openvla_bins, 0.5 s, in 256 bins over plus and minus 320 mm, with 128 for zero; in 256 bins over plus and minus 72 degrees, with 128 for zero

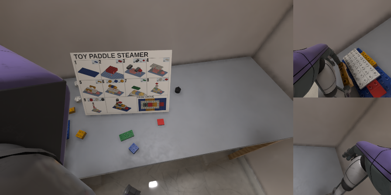R 381 -158 129, 0 57 82, 50 -71 50, 96, tips 15 -12 123, 21 106 124, 4 106 125, -13 107 122. L -434 157 542, -1 58 81, 98 -14 11, 39, tips 16 -10 116, 16 -83 118, 6 -45 63, -10 -43 56. Base. Head 30 55. Camera 614, 0 -57 -82

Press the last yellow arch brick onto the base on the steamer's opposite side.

128 128 128 128 128 128 255 128 128 128 128 128 128 128 128 128 128 128 128 119 136 133 129 124 121 62 128 128 128 128 128 128 128 128 128 128 128 128 128 128 128 128 128
